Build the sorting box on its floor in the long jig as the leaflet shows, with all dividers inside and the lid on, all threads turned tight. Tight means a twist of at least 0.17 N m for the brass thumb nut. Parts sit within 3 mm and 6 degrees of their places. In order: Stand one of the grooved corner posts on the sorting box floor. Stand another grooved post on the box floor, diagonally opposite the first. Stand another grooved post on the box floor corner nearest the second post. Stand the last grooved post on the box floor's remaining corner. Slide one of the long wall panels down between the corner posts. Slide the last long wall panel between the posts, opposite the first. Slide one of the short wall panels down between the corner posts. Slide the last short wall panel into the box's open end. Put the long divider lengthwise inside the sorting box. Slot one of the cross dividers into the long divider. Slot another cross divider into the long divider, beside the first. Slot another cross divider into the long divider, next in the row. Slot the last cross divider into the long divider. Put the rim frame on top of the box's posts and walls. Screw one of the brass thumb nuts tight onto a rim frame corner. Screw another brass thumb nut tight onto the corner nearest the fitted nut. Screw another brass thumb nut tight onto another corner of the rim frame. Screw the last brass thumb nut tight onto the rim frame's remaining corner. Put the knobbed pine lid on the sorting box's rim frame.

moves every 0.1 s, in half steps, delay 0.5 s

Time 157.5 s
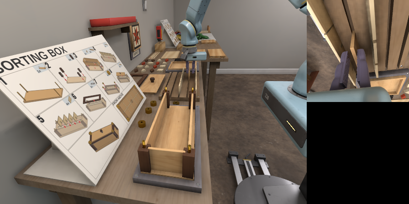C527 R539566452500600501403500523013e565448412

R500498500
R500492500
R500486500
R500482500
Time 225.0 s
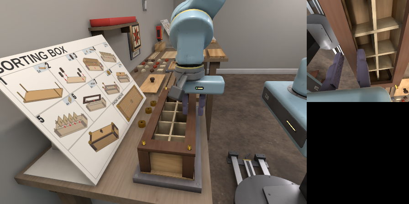C527 R517558345499600501403498523028e564439345

R480458541500448500500
R474474557500428500500
R473492566502416499500
R469500569502410499500
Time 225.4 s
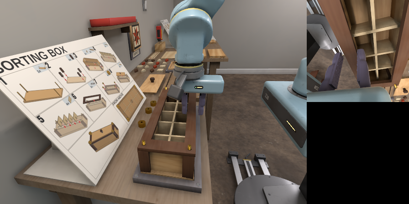C527 R517556345498600501403498522028e565438346

R471500568502410499500
R471500568500412500500
R471500568500410500500
R472500570500410500500
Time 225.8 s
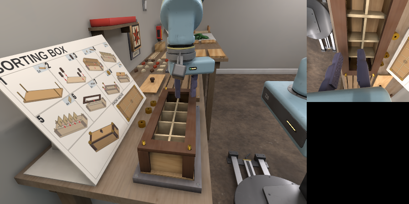C527 R512549355499600500402499479028e565436358

R471500568502412499500
R469500569502410499500e491520573
R473502566500412500500
R475522561500422500500
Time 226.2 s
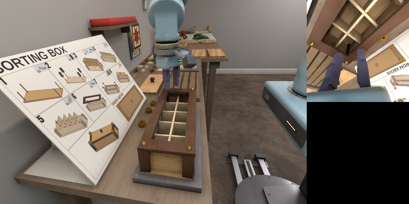C527 R506549370499600500438500422028e561438373

R480548547500438500500
R487572527500464500500
R496584509
R499570498
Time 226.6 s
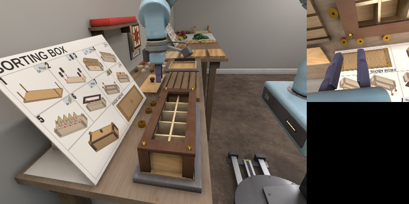C527 R499549385500600500502500400028e559443389

R499546498
R502522499
hold
hold
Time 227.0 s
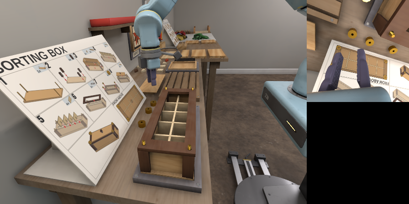C527 R496561394501600500539500408028e551453396

hold
R500512500
R500526500
R500530500
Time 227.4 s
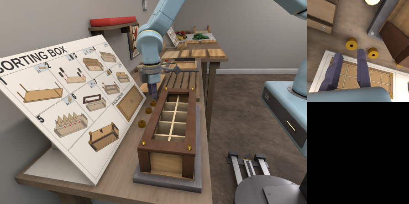C527 R496570393500600500539500408028e549456396

R500528500
R500524500
R498520501
R499510502
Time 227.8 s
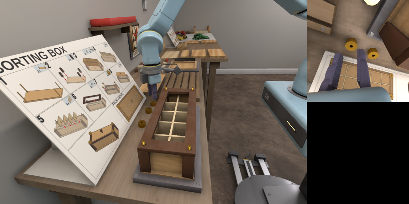C527 R496572393500600500539500408028e547458397

R501504502
hold
hold
R500500500500500500472
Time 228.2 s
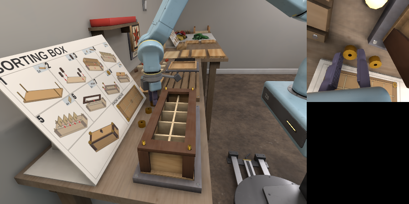C527 R496578393501600500539500408028e545461397

hold
hold
hold
hold
hold
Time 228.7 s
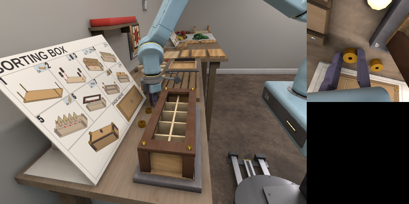C527 R496578394500600500539500408028e545462397

R499496498
R499474498
R500446500
R502416501
